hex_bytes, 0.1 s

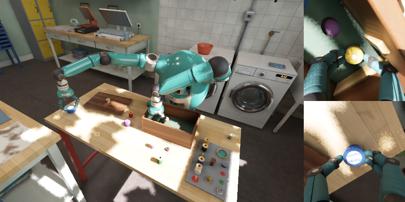R -530 641 799, -1 100 0, -90 -1 -43, 52, tips 0 -36 145, 12 32 147, -12 33 147. L 45 641 659, 2 100 0, -93 2 -36, 40, tips 0 30 145, 12 -28 147, -12 -28 147. Base. Camera 679, 2 58 81, 100 -3 0

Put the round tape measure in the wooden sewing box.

7FC7FF7A98008008008E2800800800800800800800800800801800775800800800A188008008008007E98008007EA800800800800
